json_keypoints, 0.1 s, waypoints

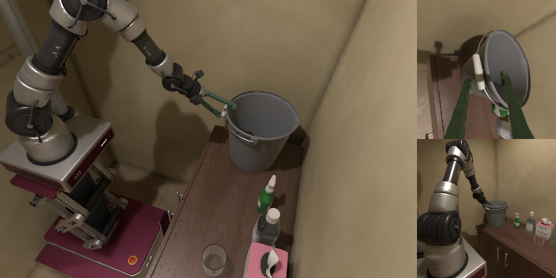R 579 365 255, 67 34 -66, 70 0 71, 69. Camera 749 -398 955, -20 63 -75, 95 32 3
{"arm": {"points": [498.6, 323.6, 334.0, 547.8, 364.5, 223.2, 610.1, 364.7, 286.6]}}

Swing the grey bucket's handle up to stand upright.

{"arm": {"points": [508.8, 328.0, 328.2, 558.4, 369.7, 217.9, 620.6, 368.9, 281.3]}}
